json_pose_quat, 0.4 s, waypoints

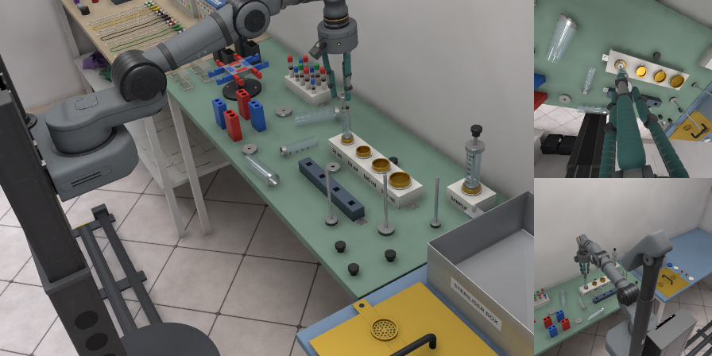R 739 -41 206, 2 0 -100, 86 -51 2, 32. Base. Camera -52 -1293 1069, 31 73 -60, 87 -48 -13
{"arm": {"position": [0.739, -0.041, 0.206], "rotation": [0.006, 0.869, 0.495, 0.007], "gripper": 0.032}, "base": [0.000, 0.000, 0.000]}

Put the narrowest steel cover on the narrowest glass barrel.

{"arm": {"position": [0.739, -0.043, 0.197], "rotation": [0.007, 0.869, 0.494, 0.008], "gripper": 0.021}, "base": [0.000, 0.001, 0.000]}
